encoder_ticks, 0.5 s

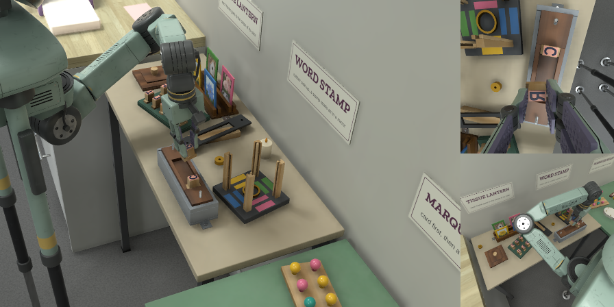R joints -9 111 60 119 62 107 -22, 434 -294 143, 10 -1 -99, -99 12 -10, 24. Torso joints 579. Base. Camera -216 -1160 990, 53 57 -63, 76 -64 5
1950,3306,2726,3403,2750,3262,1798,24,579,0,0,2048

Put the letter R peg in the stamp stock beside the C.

2009,3322,2756,3383,2764,3227,1870,18,580,0,0,2048
